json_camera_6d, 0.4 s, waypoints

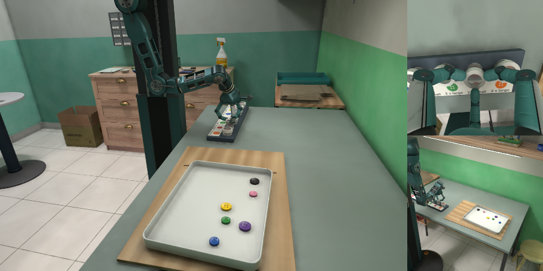R 126 -67 1238, 4 91 41, -78 28 -56, 36, tips 0 -27 136, 22 13 136, -23 13 136. Base. Camera 509, -4 -91 -41
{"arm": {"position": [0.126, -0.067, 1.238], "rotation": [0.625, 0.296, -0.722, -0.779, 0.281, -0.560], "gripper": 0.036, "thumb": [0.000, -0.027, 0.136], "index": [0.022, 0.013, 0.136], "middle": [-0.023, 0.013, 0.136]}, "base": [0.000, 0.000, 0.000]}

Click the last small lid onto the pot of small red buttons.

{"arm": {"position": [0.126, -0.055, 1.243], "rotation": [0.625, 0.295, -0.722, -0.779, 0.282, -0.560], "gripper": 0.021, "thumb": [0.000, -0.021, 0.133], "index": [0.013, 0.008, 0.132], "middle": [-0.014, 0.008, 0.131]}, "base": [0.000, 0.000, 0.000]}
